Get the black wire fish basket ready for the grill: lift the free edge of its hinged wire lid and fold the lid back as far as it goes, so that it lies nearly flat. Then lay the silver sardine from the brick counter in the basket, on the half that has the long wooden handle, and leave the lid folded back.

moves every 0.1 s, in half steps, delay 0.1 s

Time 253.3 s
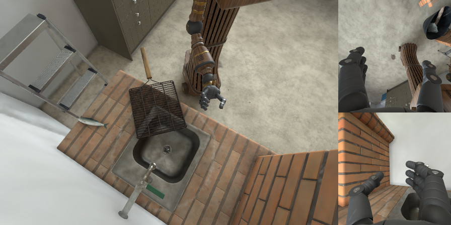C571 R556671315492453412401492514050t500465645i523533646m500533647r477534647e541678447 L716599401500600499403500475126t500576645i523426647m500426647r477426647e711514483

R543552476516504531500
R537554478516504531500i500502500r500502500
R534558481516504531500
R531562484515502532500
R525564486515502532500
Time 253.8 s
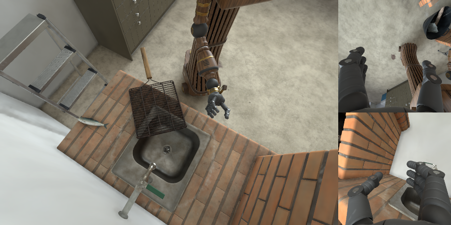C571 R568686308500465406409462514055t500463645i523536646m500536647r477535646e548677441 L716599401500600499403500475126t500576645i523426647m500426647r477426647e711514483

R521564487516502531500
R515550490513500524500
R509534495508500515500
R504516499504500507500
hold
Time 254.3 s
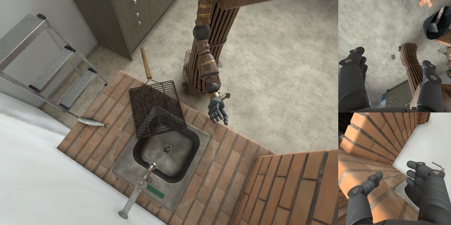C571 R573700305506476403421440510055t500463645i523536646m500536647r477535646e550677436 L716599401500600499403500475126t500576645i523426647m500426647r477426647e711514483

R498498501
hold
R495498504502502499500
R485494519499506496500
R469488538498512491500
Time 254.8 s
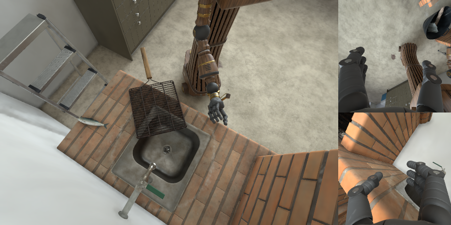C571 R573701305506477403421439510055t500463645i523536646m500536647r477535646e550677437 L716599401500600499403500475126t500576645i523426647m500426647r477426647e711514483

R449482557497520487500
R437480574496526483500
R431484579497530481500
R430488577500530482500
R428490576500530482500
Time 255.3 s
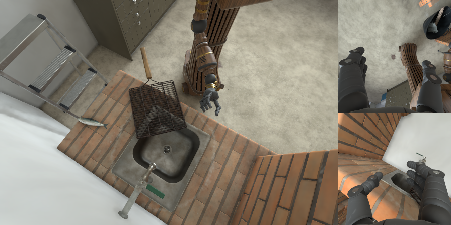C571 R558697321484476404418450526055t500463645i523536646m500536647r477536646e548678454 L716599401500600499403500475126t500576645i523426647m500426647r477426647e711514483

R428492576501530483500
R427492574501530483500
R427492574501530483500
R428492576504530483500
R428494576505530482500
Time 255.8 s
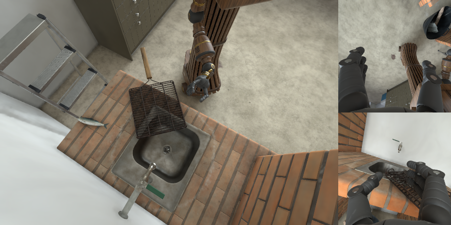C571 R538695342456483412420462548055t500463645i523536646m500536647r477536646e544676471 L716599401500600499403500475126t500576645i523426647m500426647r477426647e711514483

R427494574505530482500
R427494574504530483500
R428496576505532482500
R428496576507532481500
R430498575508532482500
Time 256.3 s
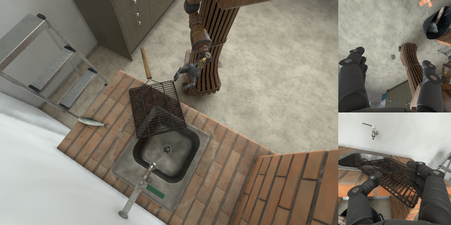C571 R518694363431497427431472566055t500463645i523536646m500536647r477536646e537671485 L716599401500600499403500475126t500576645i523426647m500426647r477426647e711514483

R431500573508532482500
R434506571508532482500
R437510568511532482500
R442518561513530481500
R445524556513530481500
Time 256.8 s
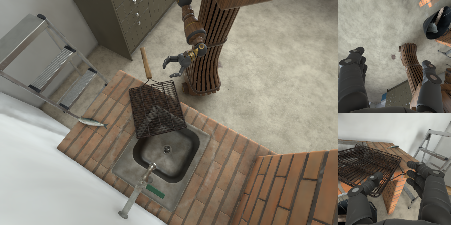C571 R499696384415516450447476582055t500463645i523536646m500536647r477536646e524666492 L716599401500600499403500475126t500576645i523426647m500426647r477426647e711514483

R449532548514532483500
R453538541515530484500
R464534529512524487500
R476524518508518491500
R488512508505510496500
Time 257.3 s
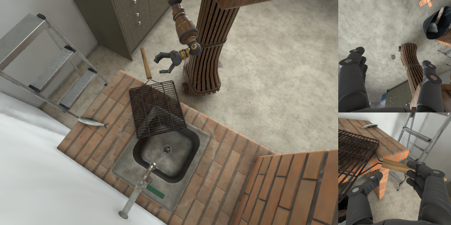C571 R486705396410535476465472590055t500463645i523536646m500536647r477536646e509662488 L716599401500600499403500475126t500576645i523426647m500426647r477426647e711514483

R497504503
R500500500502500499500
hold
hold
hold
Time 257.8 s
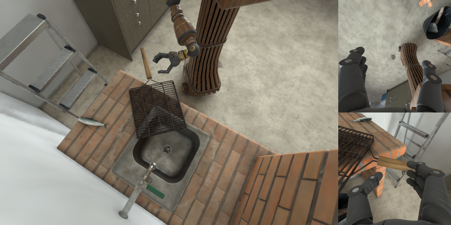C571 R485707398409538481468471590055t500463645i523536646m500536647r477536646e508662486 L716599401500600499403500475126t500576645i523426647m500426647r477426647e711514483

R474510504
R450518507
R446514502
R454510495
R459504493500496500500
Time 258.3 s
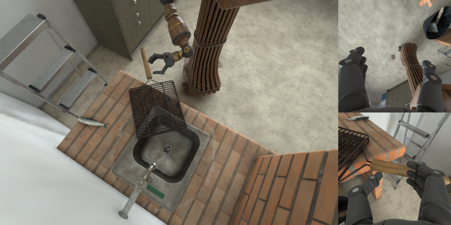C571 R475709398409538480468471590055t500463645i523536646m500536647r477536646e499658484 L716599401500600499403500475126t500576645i523426647m500426647r477426647e711514483

R461500494500492500500
R458498491500488500500
R453500488500486500500
R449500484500484500500
R446500481500482500500
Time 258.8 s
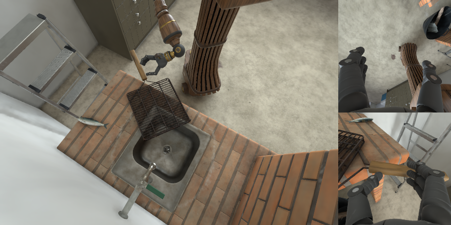C571 R464710395412537472460471587055t500463645i523536646m500536647r477536646e485648480 L716599401500600499403500475126t500576645i523426647m500426647r477426647e711514483

R446500478499482498500
R451500477499484498500
R454498474500484500500
R455498473500484500500
R457500472500484500500
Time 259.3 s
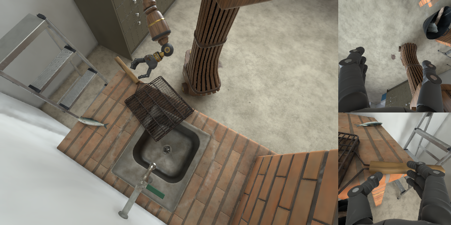C571 R450710388418537457446471579055t500463645i523536646m500536647r477536646e471633472 L716599401500600499403500475126t500576645i523426647m500426647r477426647e711514483

R461500470502486499500
R467500471502488499500
R472500474500488500500
R479498482500490500500
R485498486500494500500
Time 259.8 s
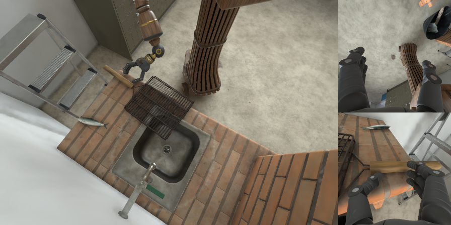C571 R441710381424538448436471572055t500463645i523536646m500536647r477536646e465624465 L716599401500600499403500475126t500576645i523426647m500426647r477426647e711514483

R491498489500496500500
hold
R506490510500498500500
R515480524
R517474525
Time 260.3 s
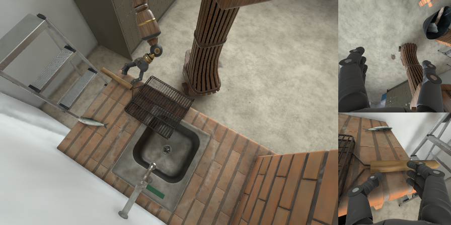C571 R440708380426538445434471570055t500463645i523536646m500536647r477536646e463621462 L716599401500600499403500475126t500576645i523426647m500426647r477426647e711514483

R514474519
R509484511
hold
hold
hold
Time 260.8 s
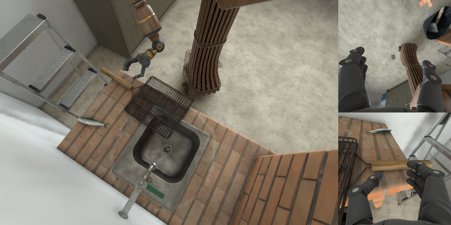C571 R443704384425538445434471570055t500463645i523536646m500536647r477536646e460612457 L716599401500600499403500475126t500576645i523426647m500426647r477426647e711514483

R508498501495504497500t500496500i500504500m500504500r500505500
R521496500488510492500t500493500i500507500m500507500r500507500
R537496500483514486500
R543496500479516482500r500504500
R544498502476516479500
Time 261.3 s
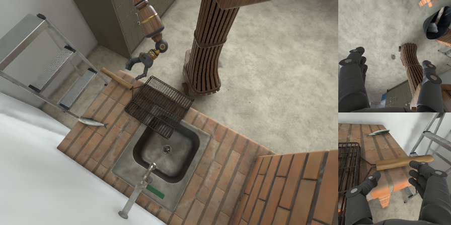C571 R448704384424539448438484577067t500457645i523542646m500542647r477542647e461615460 L716599401500600499403500475126t500576645i523426647m500426647r477426647e711514483

R542500506476514479500
R541500507477514477500
R538500510476514476500
R538500510476514476500
R538500510477512477500
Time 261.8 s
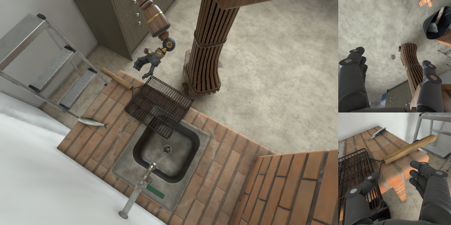C571 R459704386426543449450515585069t500456645i523542646m500543647r477543647e464621466 L716599401500600499403500475126t500576645i523426647m500426647r477426647e711514483

R538500510477512477500
R535500512476512476500
R535498509478512474500
R533498508478512474500
R532498506478512474500
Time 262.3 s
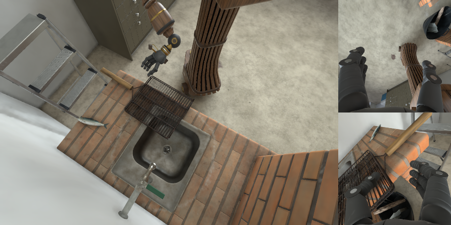C571 R470704388430549447467543584069t500456645i523542646m500543647r477543647e466623470 L716599401500600499403500475126t500576645i523426647m500426647r477426647e711514483

R531498505478510474500
R530498503479510476500
R528496499477512477500
R527494495476512476500
R526494490478510474500
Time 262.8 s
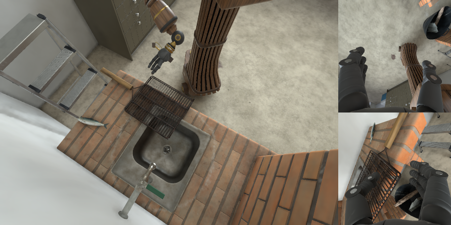C571 R478703389436553444488565575069t500456645i523542646m500543647r477543647e467625474 L716599401500600499403500475126t500576645i523426647m500426647r477426647e711514483

R525494489478510474500
R521492487476510476500
R519490486476508476500
R519490486476508476500
R519490489478508474500
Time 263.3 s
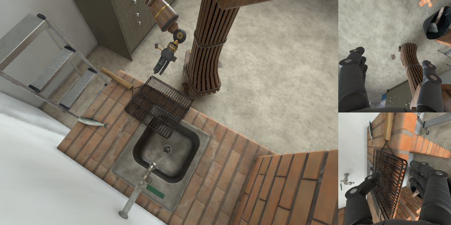C571 R484701385444554437512580558069t500456645i523542646m500543647r477543647e466624473 L716599401500600499403500475126t500576645i523426647m500426647r477426647e711514483

R516490491478508474500
R512490495482506479500
R507492499487504485500
R504496499
hold
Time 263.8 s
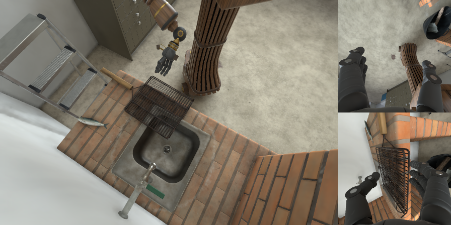C571 R488699383450553432531585543069t500456645i523542646m500543647r477543647e464620470 L716599401500600499403500475126t500576645i523426647m500426647r477426647e711514483

hold
hold
R488508486499496498500
R478516472499494498500
R478518469
R482514473500498500500
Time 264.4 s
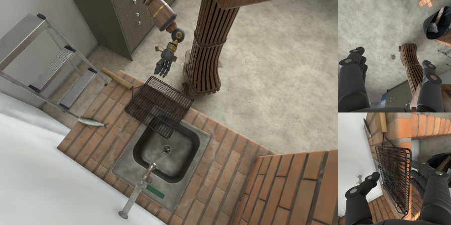C571 R486701380452553430530585543069t500456645i523542646m500543647r477543647e463618467 L716599402500600499403500475126t500576645i523426647m500426647r477426647e711514483

R488510484
R493510492
R497510497
R497508497497500503500
R500500500486500512500
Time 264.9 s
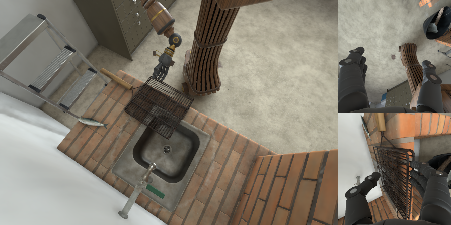C571 R483704376452553430530585544069t500456645i523542646m500543647r477543646e464622467 L716599402500600499403500475126t500576645i523426647m500426647r477426647e711514483

R504494505475500520500
R508488509469500525500m500501500
R509480511465500533500
R511478512462498539500
R513478512463496540500
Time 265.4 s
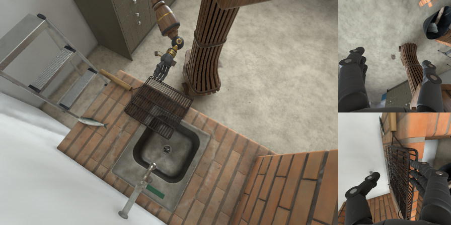C571 R484701377445526421512596523070t500456645i523543646m500543646r477544646e481640486 L716599401500600499403500475126t500576645i523426647m500426647r477426647e711514483

R515478508465496539500
R514476507465494539500
R512476505466492540500
R512478505471492536500m500499500
R511482504477492531500
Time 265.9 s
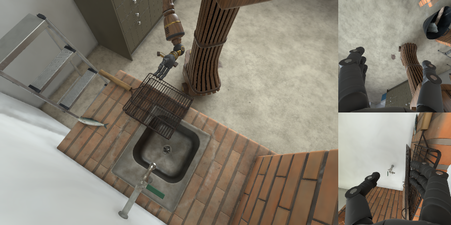C571 R487695380447479418476597491070t500456645i523543646m500544646r477544647e499653492 L716599401500600499403500475126t500576645i523426647m500426647r477426647e711514483

R506488500486496517500
Ri500499501
R502498499
hold
R500500500501500502500t500505500i500500499m500495500r500495500
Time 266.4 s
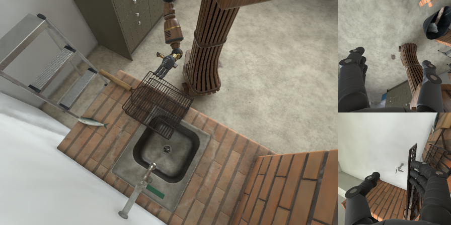C571 R489692380454463419463591479070t500456645i523544647m500543646r477544647e501656489 L716599401500600499403500475126t500576645i523426647m500426647r477426647e711514483

R499502496507500505500i500500499
R498506491511504506500t500505500m500499500r500495500
R498506489510516502500t500505500i500501500m500501500r500495500
R498504486507528496500t500505500m500502500r500495500
R498502483506532495500t500505500r500501500
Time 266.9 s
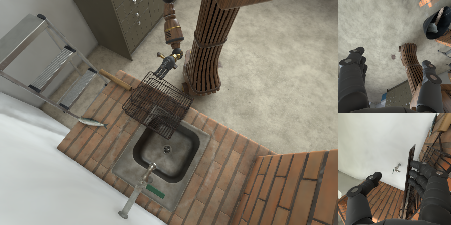C571 R489693378451467420460591487063t500461645i523544646m500542646r477539647e502657489 L716599401500600499403500475126t500576645i523426647m500426647r477426647e711514483

R498500483506532495500t500505500r500501500
R497498484506532498500t500505500
R495496486506532498500t500505500
R495492486506532498500t500505500
R497490484506532498500t500505500
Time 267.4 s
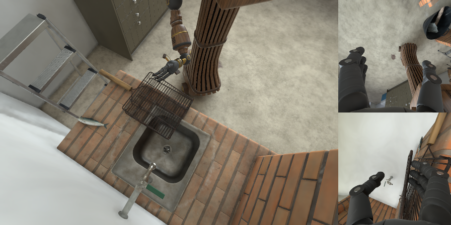C571 R487693374428473436462592504057t500468645i523545646m500543646r477540647e511665483 L716599401500600499403500475126t500576645i523426647m500426647r477426647e711514483

R498488486503532497500t500505500
R497488487500532497500t500505500
R497486487497532497500t500505500
R498484489497530497500t500505500
R498486491496524498500t500505500
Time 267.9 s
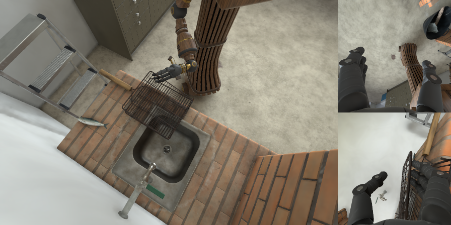C571 R486690371411476461468593517051t500474645i523545646m500543646r477540647e518672471 L716599401500600499403500475126t500576645i523426647m500426647r477426647e711514483

R499486493496518501500t500505500
R500486494497512503500t500505500
R502486496498508504500t500505500
R503488497501504504500t500505500r500499500
R503490497502500506500t500505500r500499500
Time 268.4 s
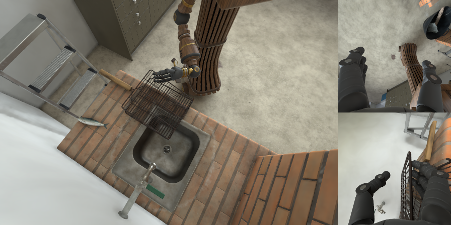C571 R486687369406475476470593519044t500481645i523545646m500543646r477540647e522674463 L716599401500600499403500475126t500576645i523426647m500426647r477426647e711514483

R503490497504498507500t500505500
R502492499504500505500t500505500r500499500
R502494499503500503500t500505500
R502494499501500504500t500505500
R501496502501500504500t500505500
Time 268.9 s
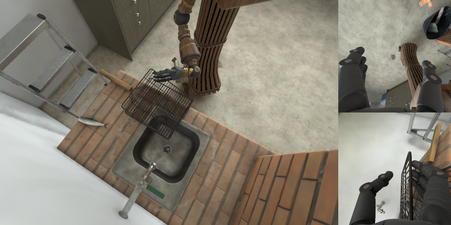C571 R487685369408471475466591522037t500488645i523545646m500543646r477540647e522674462 L716599401500600499403500475126t500576645i523426647m500426647r477426647e711514483

R501496502t500505500
Rt500501499i500498500m500498500r500498500
R500498500t500505497i500495500m500496500r500496500
Rt500509495i500492500m500493500r500493500
Rt500511494i500492500m500492500r500492499
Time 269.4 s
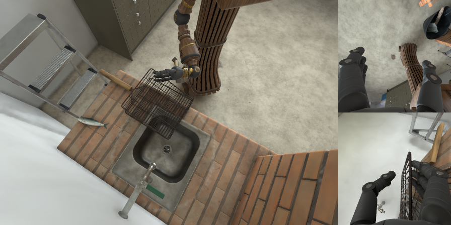C571 R487684369408470475464590523031t500494644i523544646m500542646r477540647e522674462 L716599401500600499403500475126t500576645i523426647m500426647r477426647e711514483

Rt500510496i500492500m500492500r500492499
Rt500507497i500493499m500493499r500493499
Rt500505498i500494499m500494499r500494499
Rt500504499i500495499m500495499r500494499
Rt500504500i500496500m500496500
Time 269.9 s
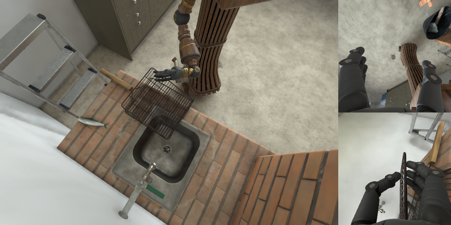C571 R487684369408470475464590523008t500506638i523533646m500532646r477530646e522674462 L716599401500600499403500475126t500576645i523426647m500426647r477426647e711514483

Ri500496500m500496500r500495500
Rt500507497i500495499m500494499r500493499
Rt500508496i500494499
Rt500509495i500493499m500492499r500491499
Ri500492499r500491498
Rm500492498r500491498
Rt500509494m500492498r500491498
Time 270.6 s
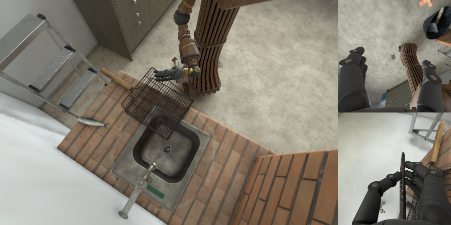C571 R487684369408470475464591523002t500508639i523529646m500528646r477527646e522674462 L716599401500600499403500475126t500576645i523426647m500426647r477426647e711514483

Rt500510493
R503492497503500503500
R509478495506500510500
R518462490510500518500
R525448486514500522500
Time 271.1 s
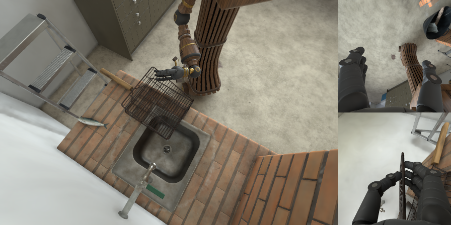C571 R488681368410466474460588526002t500508640i523529646m500527646r477526646e522674462 L716599401500600499403500475126t500576645i523426647m500426647r477426647e711514483

R533440480517500528500
R540436476519500531500
R544438472519500531500
R549440468519498531500
R553446467519498534500
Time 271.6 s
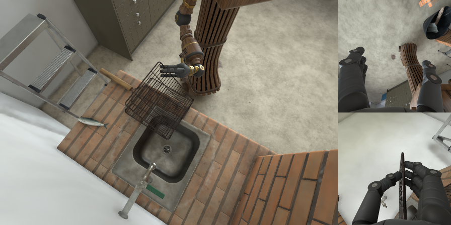C571 R499664361420449467440569540001t500508640i523529646m500527646r477526646e524675461 L716599401500600499403500475126t500576645i523426647m500426647r477426647e711514483

R555450465519500534500
R558454463520500533500
R561460463520498533500
R562466462520498533500t500511492m500493499
R565472459520498533500
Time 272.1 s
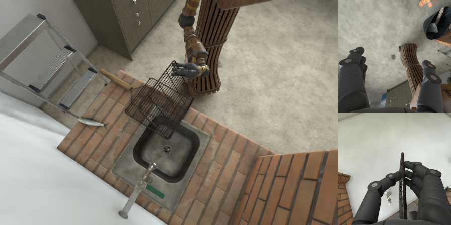C571 R515652351438435455423539550001t500508640i523528646m500527646r477526646e529676459 L716599401500600499403500475126t500576645i523426647m500426647r477426647e711514483

R567476458520498533500
R567482458520498533500
R568490456520498533500
R568494456520498533500
R567500455520500533500
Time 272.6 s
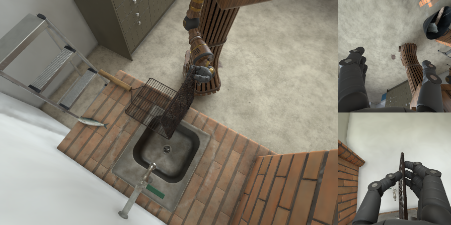C571 R534647339459430442416505554001t500508639i523528646m500527646r477526646e536677455 L716599401500600499403500475126t500576645i523426647m500426647r477426647e711514483

R567506455520500533500
R568512456520498533500
R567518458520496533500
R564524458520498533500
R564530458520498533500
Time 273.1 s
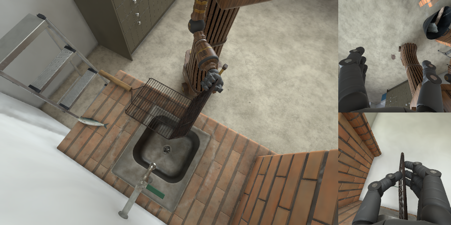C571 R553650327480433429420469552001t500508639i523529646m500527646r477526646e544678451 L716599401500600499403500475126t500576645i523426647m500426647r477426647e711514483

R562534459520498533500
R559540462522498531500
R556544464522498531500
R555550465520498533500
R550554467520498533500t500512491
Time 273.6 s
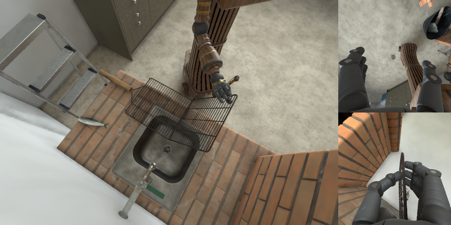C571 R571661316499444417434438543001t500508639i523528646m500527646r477526646e550678446 L716599401500600499403500475126t500576645i523426647m500426647r477426647e711514483

R547556469522498531500
R544560472522498531500
R541564474520500533500
R536568477520500533500
R533570480522498531500
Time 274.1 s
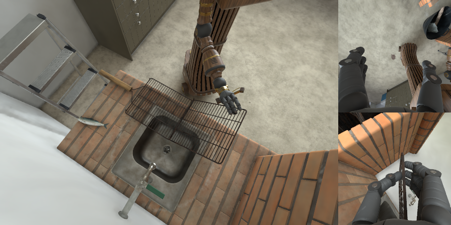C571 R583678307512463408457414529001t500508639i523528646m500527646r477526646e554677441 L716599401500600499403500475126t500576645i523426647m500426647r477426647e711514483

R528570483521498530500
R521568487519500528500
R515562490517500525500
R512554492516498521500
R507542496513498518500
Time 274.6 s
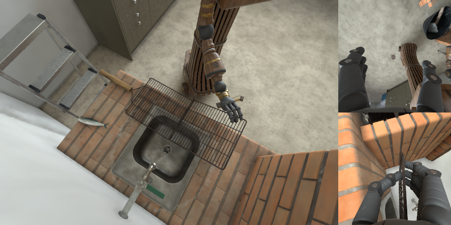C571 R590697303520483403481403513001t500508639i523528646m500527646r477526646e556676437 L716599401500600499403500475126t500576645i523426647m500426647r477426647e711514483

R504530499509500513500
R502518499507500508500
R502508499
hold
hold
